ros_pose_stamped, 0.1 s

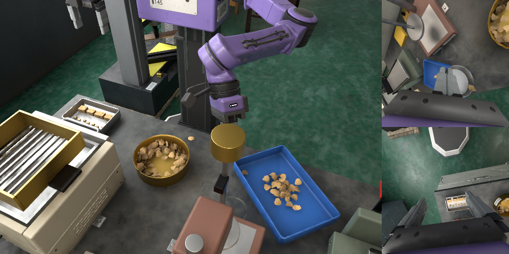R 429 -133 246, 0 0 -100, 0 100 0, 94. L 650 419 150, 37 33 -87, -66 -56 -50, 5. Camera 1101 538 668, -64 -32 -70, -42 91 -3
right_pose: {position: {x: 0.4291, y: -0.1331, z: 0.2464}, orientation: {x: 0.000, y: 1.000, z: 0.001, w: 0.001}}
right_gripper: {position: 0.0940}
left_pose: {position: {x: 0.6496, y: 0.4192, z: 0.1498}, orientation: {x: -0.877, y: 0.406, z: -0.103, w: 0.237}}
left_gripper: {position: 0.0049}

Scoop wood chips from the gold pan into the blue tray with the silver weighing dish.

right_pose: {position: {x: 0.4288, y: -0.1330, z: 0.2464}, orientation: {x: 0.000, y: 1.000, z: 0.001, w: 0.001}}
left_pose: {position: {x: 0.6553, y: 0.3425, z: 0.1411}, orientation: {x: -0.935, y: 0.280, z: -0.157, w: 0.150}}
left_gripper: {position: 0.0050}
